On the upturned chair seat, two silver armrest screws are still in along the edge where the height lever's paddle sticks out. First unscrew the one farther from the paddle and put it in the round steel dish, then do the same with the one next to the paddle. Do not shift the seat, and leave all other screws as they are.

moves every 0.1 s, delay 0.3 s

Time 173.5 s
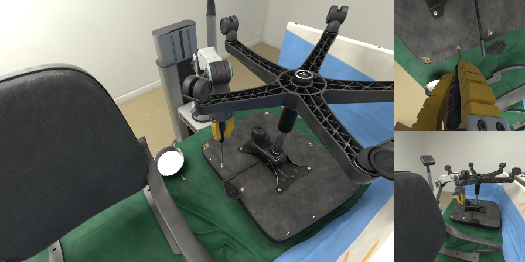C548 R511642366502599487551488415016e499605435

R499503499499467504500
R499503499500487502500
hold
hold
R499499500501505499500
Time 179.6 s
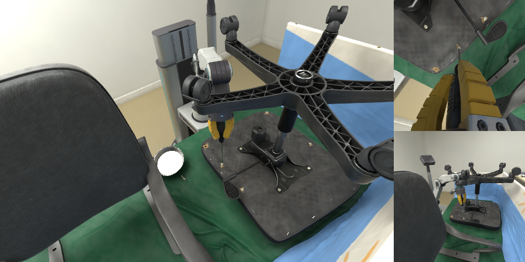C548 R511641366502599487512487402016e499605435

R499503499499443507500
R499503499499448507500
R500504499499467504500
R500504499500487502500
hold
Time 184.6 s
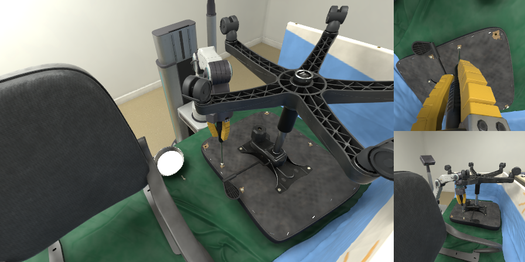C548 R511641366502599487448512584016e499605435

R499503500501444507500
R499503501501444507500
R499503501501443507500
R499504501501443507500
R499504501501444507500
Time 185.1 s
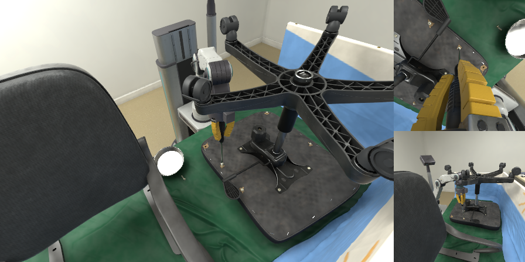C548 R511641366502599487400502498016e500605435

R499504501500444507500
R499504500500444507500
R499504500500444507500
R499504500500443507500
R499504500500443507500
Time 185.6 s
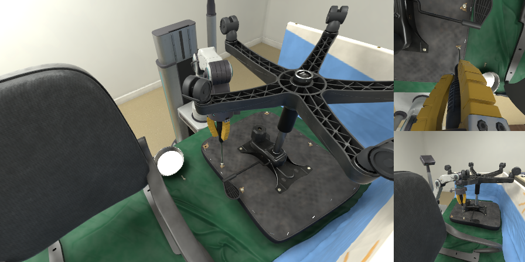C548 R511641366502599487452490413016e499605435

R499504499500444507500
R499504499499444507500
R499504500499444507500
R499504499499443507500
R500504499499447507500
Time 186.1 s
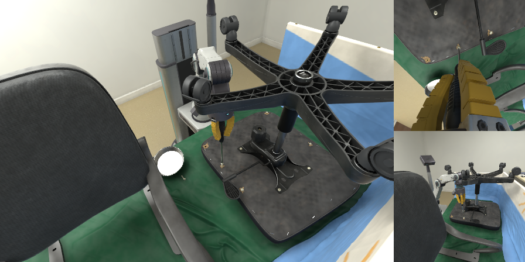C548 R511641366502599487551488415016e499605435

R500504499500467505500
R500504499500487502500
hold
hold
R500499499501505499500
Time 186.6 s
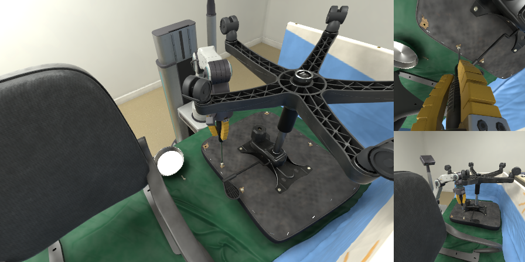C548 R511641366502599487599496487016e499605436

R500495500501513498500
R499495500501530496500
R499497500502546494500
R500499500502552494500
R500500500502553494500
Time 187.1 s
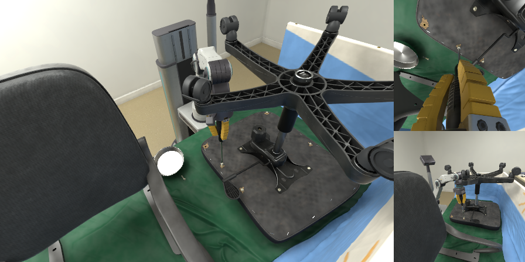C548 R511640366502599487598495481016e499605435

R500500500502554494500
R500500500502554494500
R500500500502554494500
R500500500502554494500
R500500500502554494500
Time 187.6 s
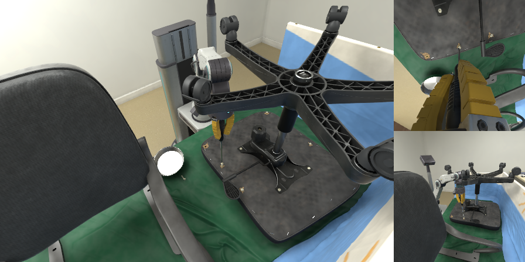C548 R510640366502599488541488410016e500606434

R500500500502554494500
R500500500501554494500
R500500500501554494500
R501499500501554494500
R501500500501554494500
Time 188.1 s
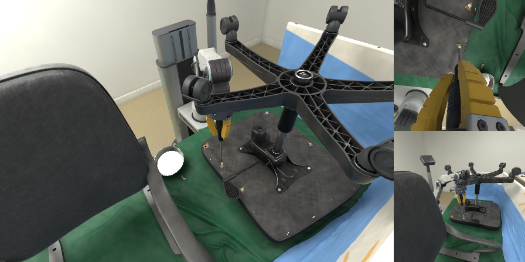C548 R510640366502599489444492418016e500606433

R500500500501554494500
R500499500501554494500
R500499500501554494500
R500500500501554494500
R500500499500554493500
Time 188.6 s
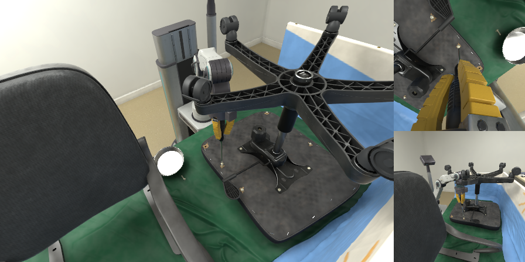C548 R511640366502599489400501494016e500606433

R500500499500554493500
R500500500501554493500
R500500500501554493500
R500500500501554493500
R499500500501550493500
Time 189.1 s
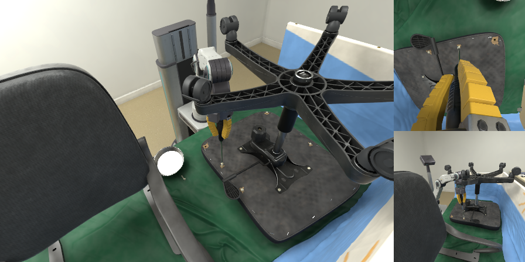C548 R511640366502599488452512587016e500605434

R499499500500532496500
R500499500
hold
R500500500500500500500
hold
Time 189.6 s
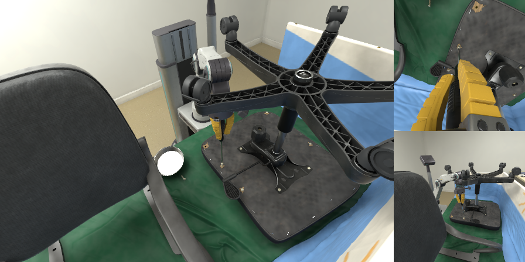C548 R511640366502599487538511592016e499605435

R499501500
R499502499
R500504499
R500506499500497501500
R500504500500477503500
R500502500500456506500
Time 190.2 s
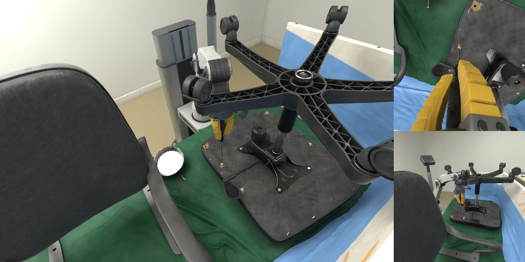C548 R510640366502599487539512591016e499605435

R500502500500447507500
R500502500500445507500
R500502500500444507500
R500503500500443507500
R500503500500443507500
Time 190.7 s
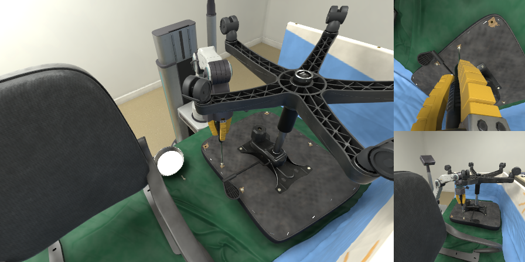C548 R511641366502599487477513596016e499605435

R500503500501444507500
R499503500501444507500
R499503501501444507500
R499503501501443507500
R499503501501443507500
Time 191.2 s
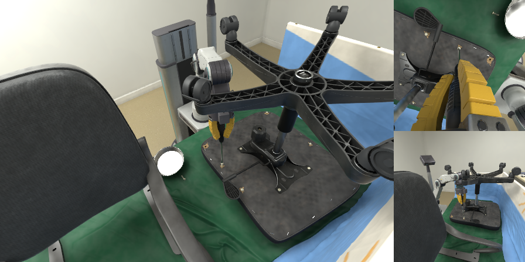C548 R511641366502599487404506529016e499605435

R499503501501444507500
R499503501501444507500
R499503501501444507500
R499503501500444507500
R499503501500443507500
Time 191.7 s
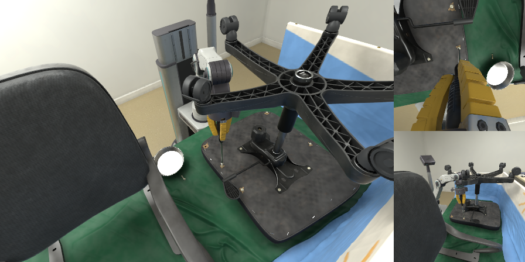C548 R511641366502599487427493432016e500605434

R499503500500443507500
R499503500500444507500
R499503500499444507500
R499504500499444507500
R499503499499444507500
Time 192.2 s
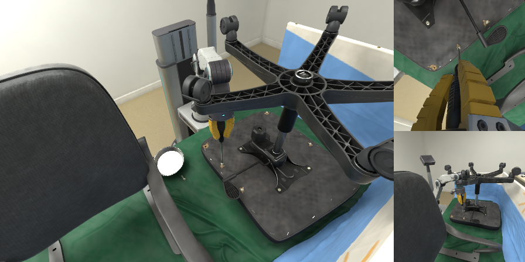C548 R511641366502599487522487403016e499605435

R499503499499443508500
R499504499499447507500
R499504499499467504500
R500504499500487502500
hold
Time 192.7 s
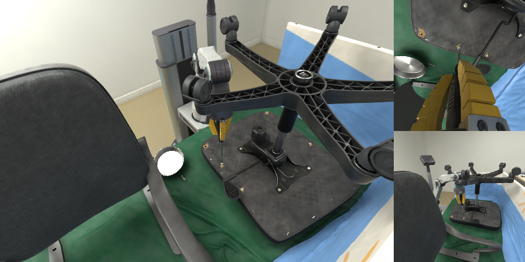C548 R511641366502599487595494470016e499605435

hold
R500499499501505499500
R499495500501514498500
R499494500501530496500
R500497500502545494500
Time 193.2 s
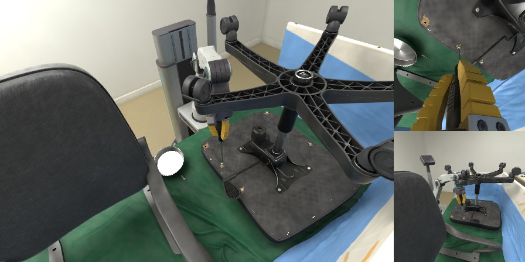C548 R511641366502599486599496489016e499604436

R500500500503552494500
R500500500503553494500
R500500500502554494500
R500500500501554494500
R500500500502554494500
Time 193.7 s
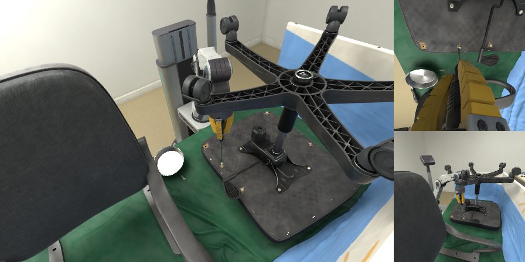C548 R510640366502599488567490426016e500606434

R500499500502554494500
R500500500502554494500
R500500500501554494500
R500500500501554494500
R500499500501554494500
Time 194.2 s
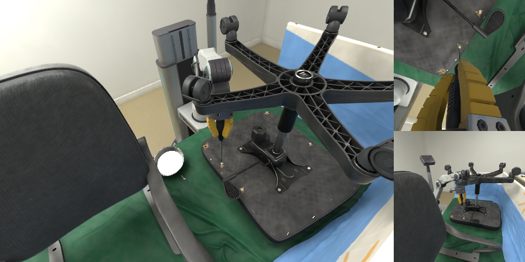C548 R510640366502599489471490405016e500606433

R500499500501554494500
R500500500501554494500
R500500500501554494500
R501500500501554494500
R501500500501554494500
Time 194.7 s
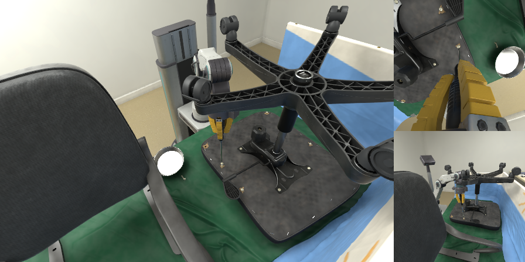C548 R510639366502599489403499474016e500606433

R500500500501554494500
R500500500500554493500
R500500499500554493500
R500499500501554493500
R499500500501554493500
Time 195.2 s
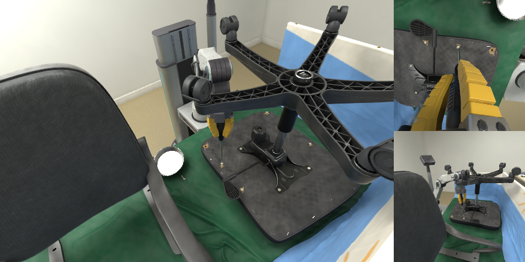C548 R511640367502599488428509569016e500606433

R499500500501554493500
R500499500501551493500
R500499499500532496500
hold
hold
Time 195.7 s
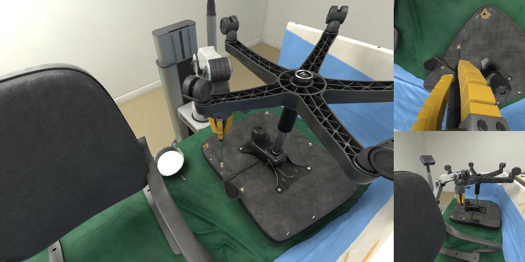C548 R510640367502599487521512597016e499605435

R500500500500500500500
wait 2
R500501500
R500503500
R500505500
R500505499500497500500
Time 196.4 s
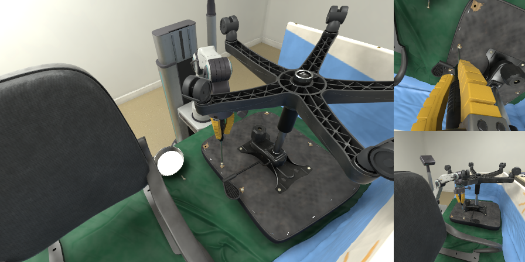C548 R510640366502599487539512591016e499605435

R500503499500477503500
R500502500500456506500
R500502500500447507500
R500502500500445507500
R500502500500444507500
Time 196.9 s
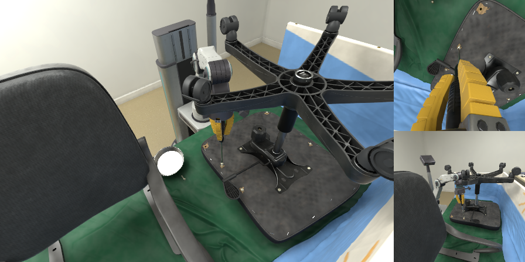C548 R511641366502599487517513598016e499604436

R500503500500444507500
R500503500500443507500
R500503500501443507500
R500503500501444507500
R500503501501444507500
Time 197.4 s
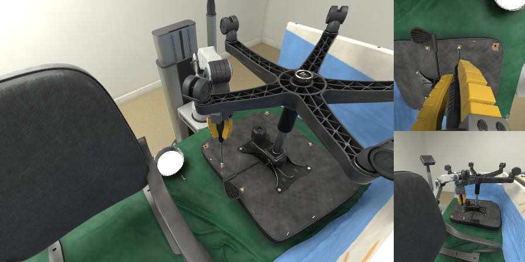C548 R511641366502599487424510565016e499605435

R499503501501443507500
R499503501501443507500
R499503501501444507500
R499503501501444507500
R499503501501444507500
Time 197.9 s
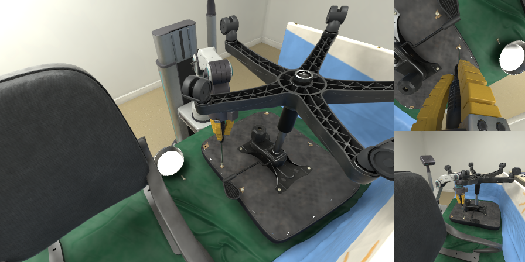C548 R511641366502599487406498467016e500605434

R499503501500444507500
R499503501500444507500
R499503501500443507500
R499503500500443507500
R499504500500444507500
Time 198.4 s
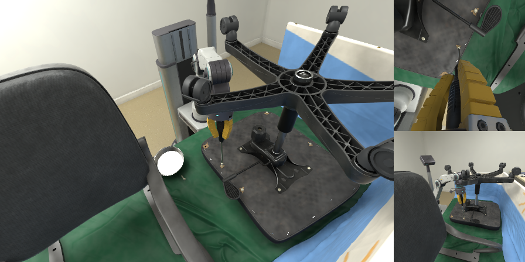C548 R511641366502599487480488403016e500605435

R499504500499444507500
R499504500499444507500
R500504499499444508500
R500504499499447507500
R500504499500466505500
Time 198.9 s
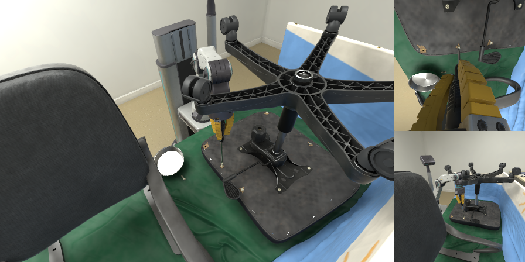C548 R511641366502599486575489435016e499605435

hold
hold
hold
R500499500501505500500
R500495500501513498500
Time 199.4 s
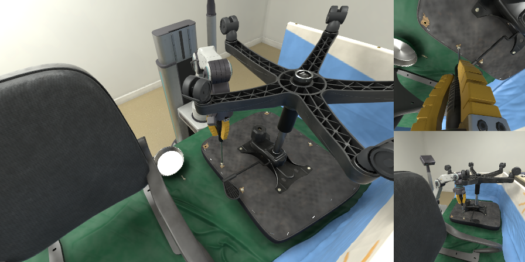C548 R511641366502599486599496489016e499605435

R499494501502530496500
R499497500502545494500
R500500500502552494500
R500500500502554494500
R500500500502554494500
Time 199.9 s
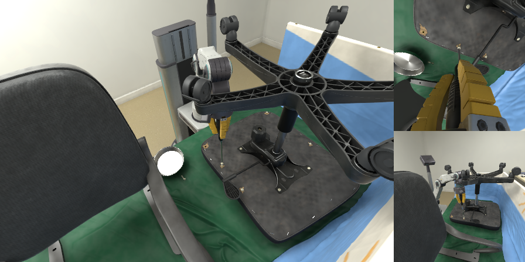C548 R510639367502599487590493458016e500605434

R500500500502554494500
R500500500502554494500
R500500500502554494500
R500500500502554494500
R500499500501554494500
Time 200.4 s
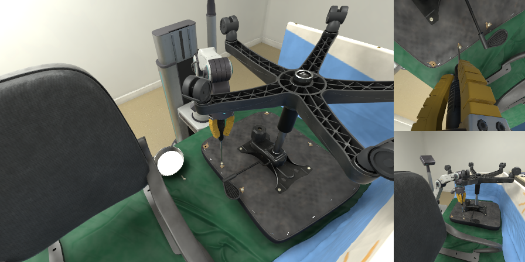C548 R510639367502599489521489403016e500606433

R500499500501554494500
R500500500501554494500
R500500500501554494500
R500500500501554494500
R500500500501554494500
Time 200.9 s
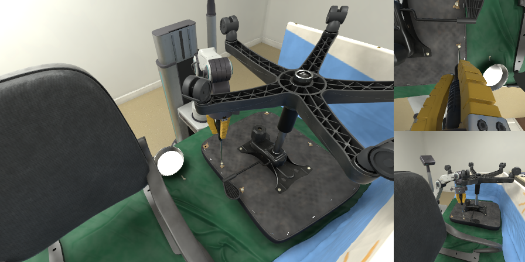C548 R510639367502599489421495439016e500606433

R501500500501554494500
R501499500501554494500
R500499500501554494500
R500500499500554493500
R500500499500554493500
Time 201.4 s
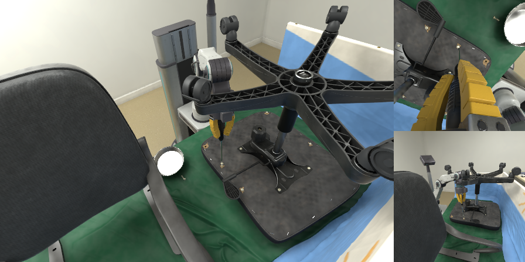C548 R511639367502599489406506535016e500606433

R500500500501554493500
R499500500501554493500
R499500500501554493500
R500499500501550493500
R500500500500531496500
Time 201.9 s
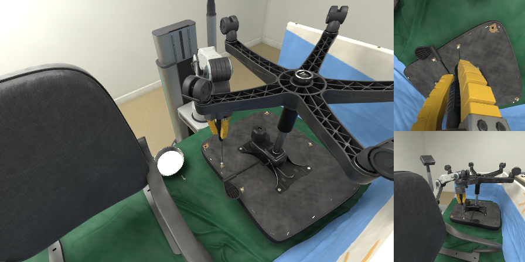C548 R511639366502599488481513597016e500605434

R500500500500511498500
R500499500500502500500
hold
hold
R499502499500500500500
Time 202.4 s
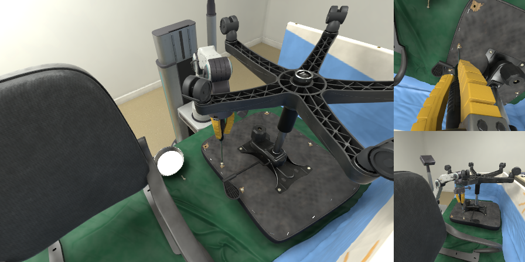C548 R511639367502599487539511591016e499605435

R499504499
R500505499
R500505499500496500500
R500504499500477503500
R500503499499457506500
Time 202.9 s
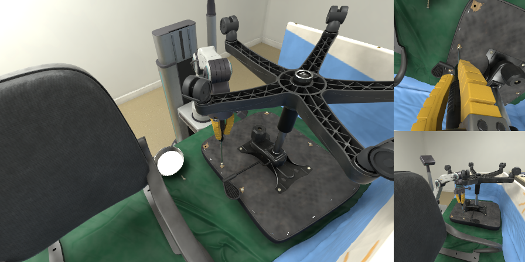C548 R510640366502599487539511591016e499605435

R500503499500447507500
R500503499500444507500
R500503500500444507500
R500503500500444507500
R500503500500443507500
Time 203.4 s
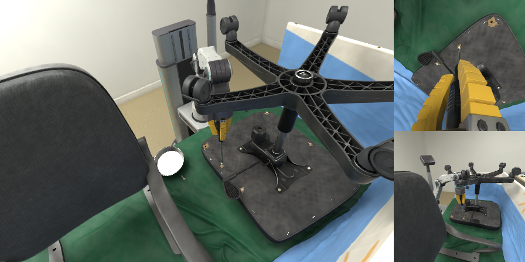C548 R511641366502599487477513596016e499605435

R500503500501443507500
R499503500501444507500
R499503500501444507500
R499503501501443507500
R499504501501443507500
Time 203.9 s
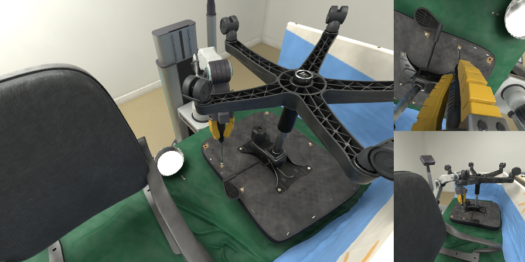C548 R511641366502599487404506529016e500605434

R499504501501444507500
R499504500501444507500
R499504500501443507500
R499504501500443507500
R499504501500444507500
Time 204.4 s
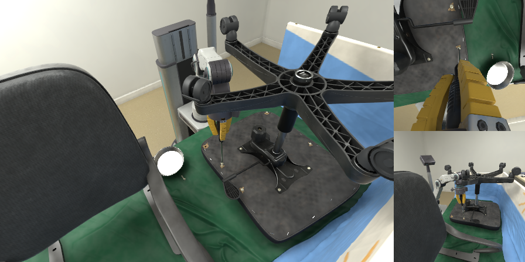C548 R511641366502599487427493432016e500605434

R499504500500444507500
R499504500500444507500
R499504500500443507500
R499504500499443507500
R499504499499444507500
